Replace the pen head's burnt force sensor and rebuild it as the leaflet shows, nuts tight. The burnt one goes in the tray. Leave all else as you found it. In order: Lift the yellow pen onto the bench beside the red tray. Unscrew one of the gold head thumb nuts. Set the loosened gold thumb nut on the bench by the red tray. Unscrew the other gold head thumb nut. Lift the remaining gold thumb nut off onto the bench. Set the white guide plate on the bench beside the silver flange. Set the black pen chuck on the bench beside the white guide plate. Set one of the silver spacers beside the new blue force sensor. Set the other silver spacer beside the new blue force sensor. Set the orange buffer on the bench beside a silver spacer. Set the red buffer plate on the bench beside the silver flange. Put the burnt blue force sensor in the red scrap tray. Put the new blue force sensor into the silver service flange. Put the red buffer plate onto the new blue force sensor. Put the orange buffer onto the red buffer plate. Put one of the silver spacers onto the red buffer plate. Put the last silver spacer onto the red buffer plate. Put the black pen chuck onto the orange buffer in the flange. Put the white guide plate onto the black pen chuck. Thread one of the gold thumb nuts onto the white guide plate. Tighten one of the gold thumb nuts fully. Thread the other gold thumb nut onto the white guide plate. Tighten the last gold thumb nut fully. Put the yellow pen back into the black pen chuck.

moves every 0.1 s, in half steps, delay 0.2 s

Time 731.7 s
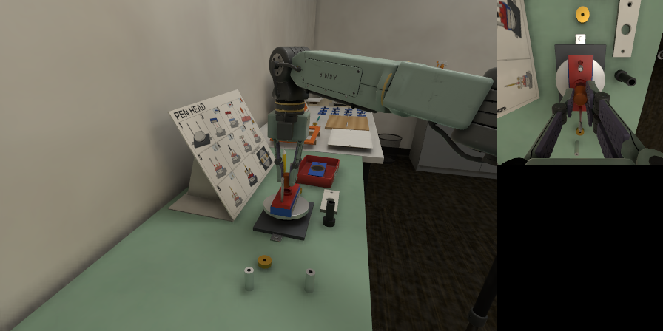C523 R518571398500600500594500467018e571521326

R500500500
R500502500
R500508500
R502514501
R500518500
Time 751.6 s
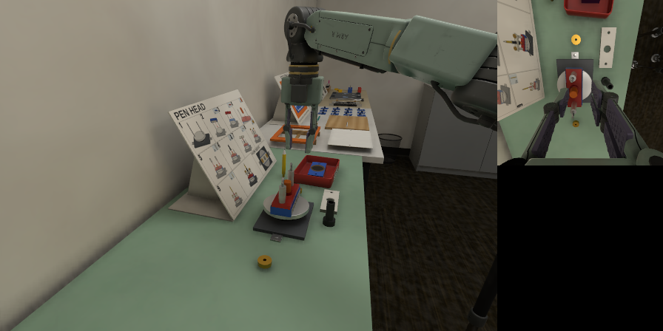C523 R527553404499600500594501467035e573512329

R552578457
R546572462
R532556474
R519540484
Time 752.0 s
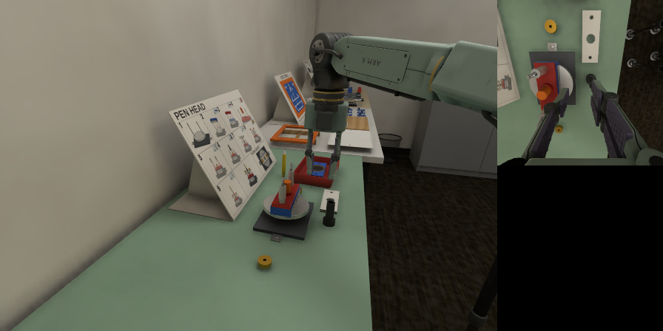C523 R539567394499600500594501467035e581518315

R506520495
hold
hold
R500512500
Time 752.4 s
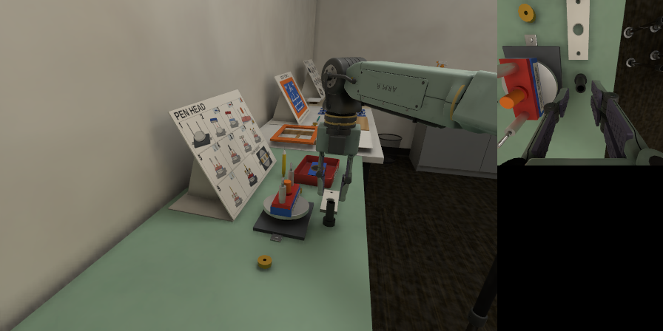C523 R544576391500600500594500467035e584523310

R500528500
R500544500
R500552500
R502546501
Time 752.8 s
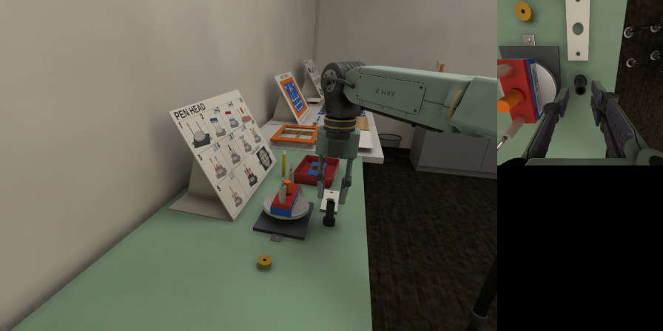C523 R544580391500600500594500467035e584525310

R502530501
R500512500
hold
hold
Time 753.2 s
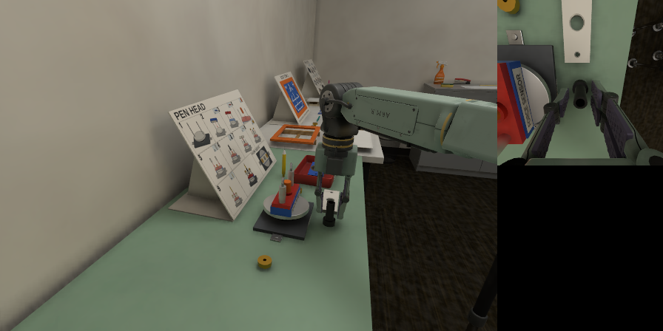C523 R544588391500600500594500467035e583528310

R500500500500500500465
hold
hold
hold
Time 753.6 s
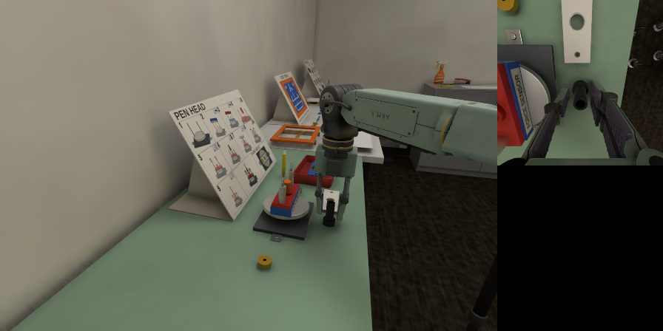C523 R544588391500600500594500467028e583528309

hold
hold
hold
hold
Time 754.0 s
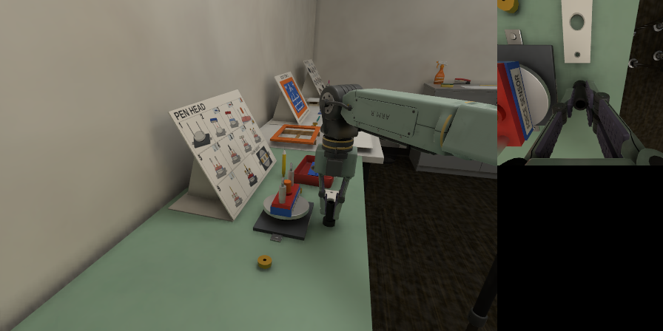C523 R544588391500600500594500467017e583528309

hold
hold
R500486500
R497466500
